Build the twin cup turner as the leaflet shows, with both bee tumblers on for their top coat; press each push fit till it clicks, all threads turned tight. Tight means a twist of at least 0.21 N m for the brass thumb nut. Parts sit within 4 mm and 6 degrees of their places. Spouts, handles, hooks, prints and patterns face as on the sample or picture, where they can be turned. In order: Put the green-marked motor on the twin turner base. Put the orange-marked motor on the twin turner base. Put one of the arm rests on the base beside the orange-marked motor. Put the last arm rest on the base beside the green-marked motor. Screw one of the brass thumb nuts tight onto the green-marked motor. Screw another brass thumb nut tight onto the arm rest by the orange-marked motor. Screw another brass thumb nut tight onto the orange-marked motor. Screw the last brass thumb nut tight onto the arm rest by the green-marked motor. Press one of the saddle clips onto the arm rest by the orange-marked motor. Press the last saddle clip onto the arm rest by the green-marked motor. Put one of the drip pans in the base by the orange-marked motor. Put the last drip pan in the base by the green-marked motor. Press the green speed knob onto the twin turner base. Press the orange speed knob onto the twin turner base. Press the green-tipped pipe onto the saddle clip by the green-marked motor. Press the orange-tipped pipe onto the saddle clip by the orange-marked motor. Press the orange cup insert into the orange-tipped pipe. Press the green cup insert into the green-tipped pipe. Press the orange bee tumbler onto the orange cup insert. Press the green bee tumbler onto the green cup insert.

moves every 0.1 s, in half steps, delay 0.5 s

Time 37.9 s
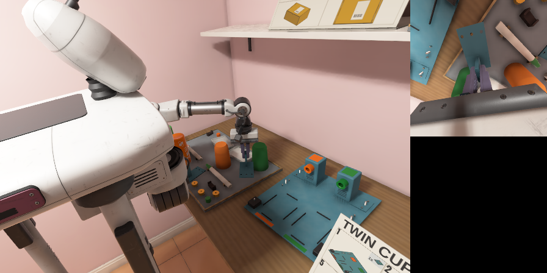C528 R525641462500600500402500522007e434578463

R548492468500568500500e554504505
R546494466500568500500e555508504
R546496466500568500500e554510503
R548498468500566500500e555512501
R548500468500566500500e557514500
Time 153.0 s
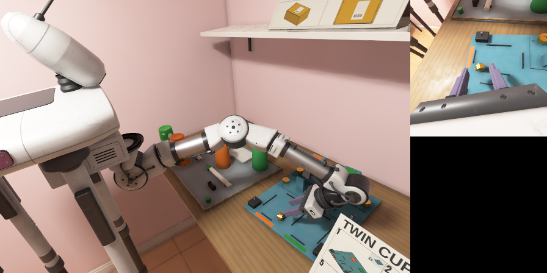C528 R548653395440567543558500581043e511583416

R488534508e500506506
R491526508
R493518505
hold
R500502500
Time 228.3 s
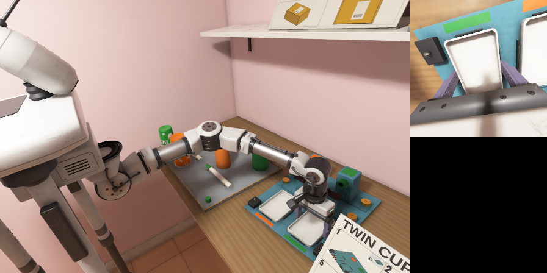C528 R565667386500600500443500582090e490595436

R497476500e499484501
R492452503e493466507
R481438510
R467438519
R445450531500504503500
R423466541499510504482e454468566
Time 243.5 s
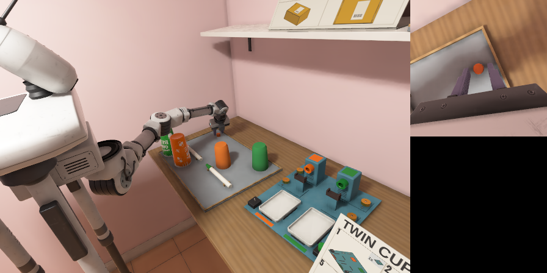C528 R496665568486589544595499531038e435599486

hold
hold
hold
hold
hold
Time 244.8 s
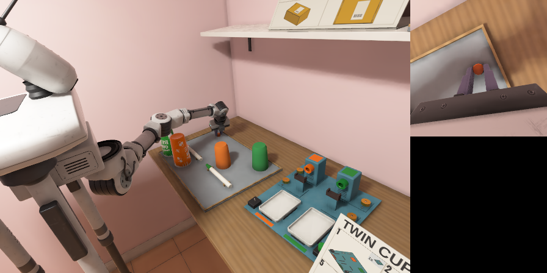C528 R496665568486588545595499531022e435599486

R532484383499494501500e494468495
R531494378497488500500e507474493
R531498375496482499500e519480490
R532500373496478499500e529486488
R534500375497476500500e539490486
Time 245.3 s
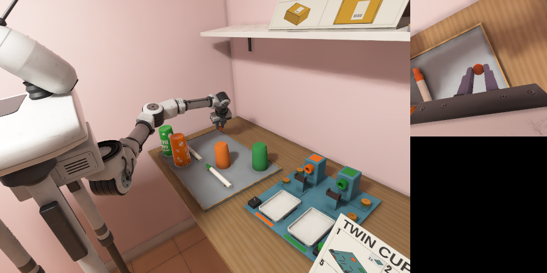C528 R500648555486588545595499531022e429586486

R531500375497476500500e543492485
R530498374497476500500
R528496375500476500500
R528498375500476500500e554500479
R525500375499478501500e557500476
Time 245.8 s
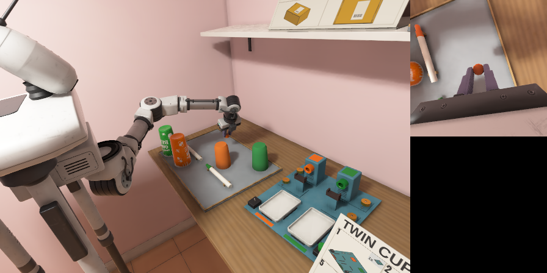C528 R509645522482589542591499542022e431579484

R523502375499478501500e557502473
R521504374501476501500e559508470
R518506374501476501500e560506465
R517510373500482503500e560490457
R513512375499488501500e558484453
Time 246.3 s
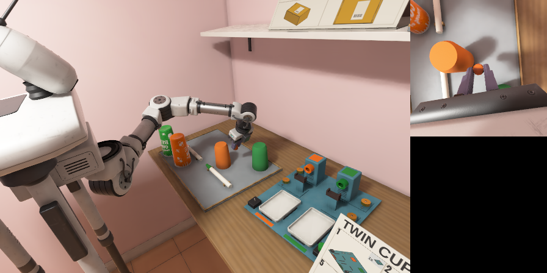C528 R516645489473589536580499561022e443578479

R511516376500494500500e554494454
R510522380e554512457
R508526392e550518459
R506528409
R503528436
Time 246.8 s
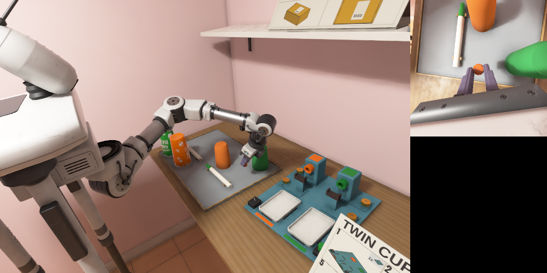C528 R521646455465588531566500575022e459578470

R503526460
R502518483
R500508494
hold
hold
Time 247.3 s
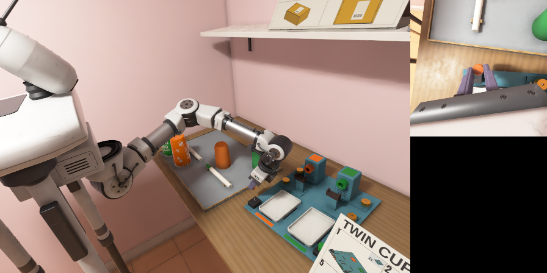C528 R524652425464588530564500577022e473580459

hold
R501504501
R501508501
R500510500
R500510500
R500510500
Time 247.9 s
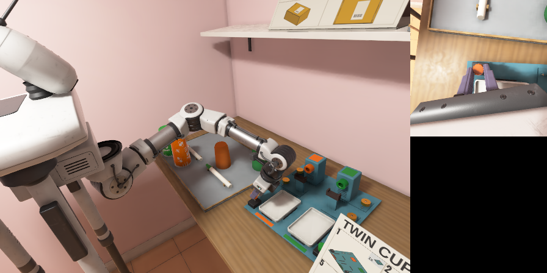C528 R524656420464588530564500577022e475583457

R500510500
R500510500
R500510500
R501512499
R501512499
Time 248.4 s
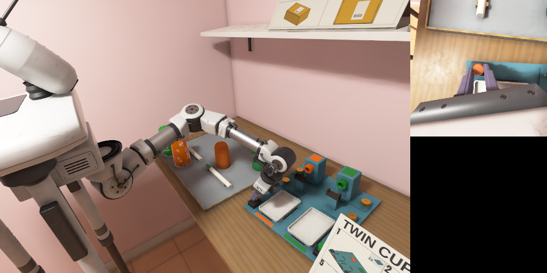C528 R524658420464588530564500577022e476584457

R501512499e501500499
R500514500499500499500
R500518500
R501522499
hold
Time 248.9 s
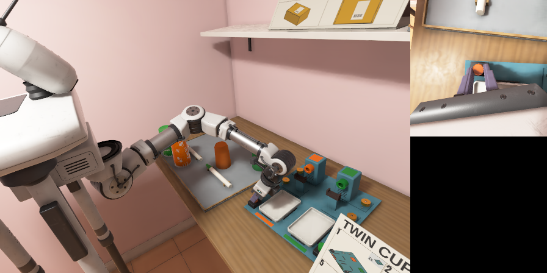C528 R524661420464588530564500577022e476586457

hold
R501510499
R501500499499500499516
hold
R501498499
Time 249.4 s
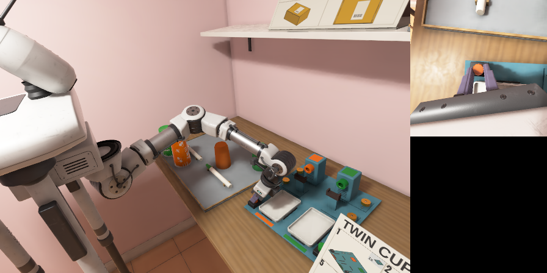C528 R524661420464588531564500577022e477586456

hold
hold
hold
hold
hold
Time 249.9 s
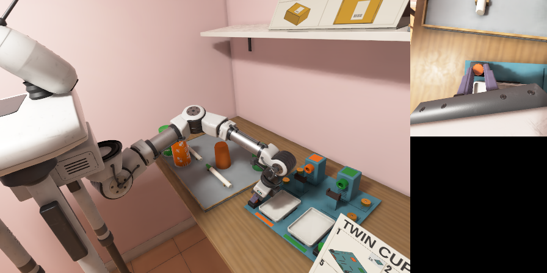C528 R524661420464588531564500577022e476586456

hold
R497478503
R496456507e490470502
R490452515
R480464528501502501500
R463486553501508501500
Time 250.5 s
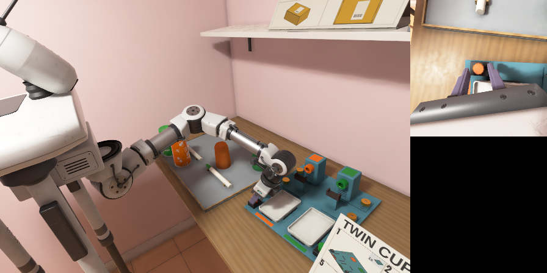C528 R524661419464588530564500577038e476586456

R448502577500514500497e435480555
R435504594499522501500e419476561
R431498602501526501500e409476560
R429496603503528503500e403476555
R431498602503528503500e403478545
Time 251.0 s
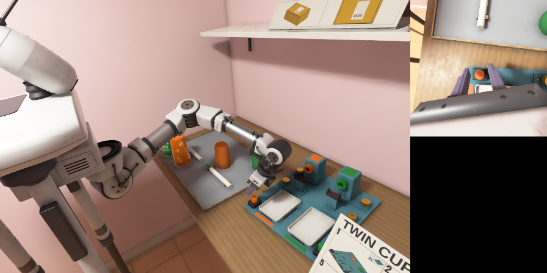C528 R521652424464588531565499576038e472580459

R439502593503524503500e409482536
R449508578503520503500e422486527
R462516557501512501500e447496517
R475518537501506501500
R487512518
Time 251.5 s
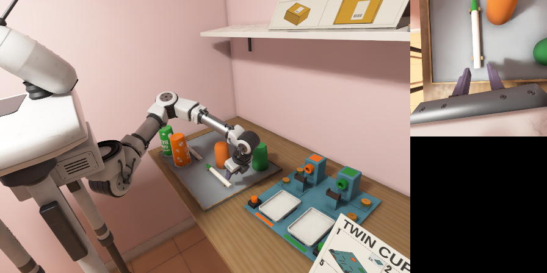C528 R503652450471587539580500560035e451574474

hold
R500500500
hold
R500504500
R499520501
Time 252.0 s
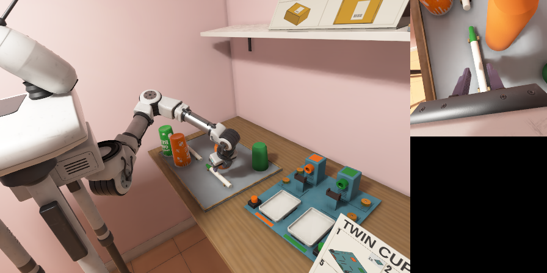C528 R493655467476587544587500549035e432572481

R497536503
R496544504
R496544504
R496536504499500499500
R497524503e500510503
R500512503e504500498
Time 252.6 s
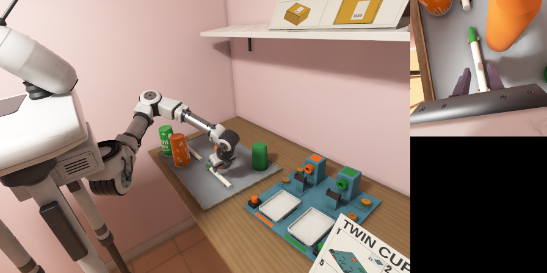C528 R492657467476586544587500549035e432573482

hold
R500500500
R500500500500500500465
R500500500
hold
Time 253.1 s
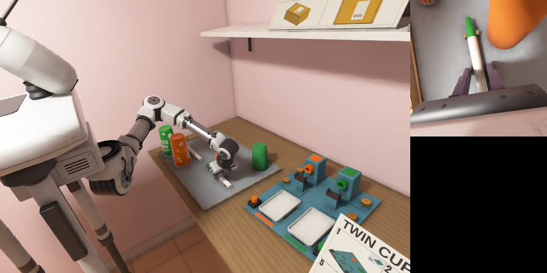C528 R491667468476587543587500549035e433579483

hold
hold
hold
hold
hold
R500476500
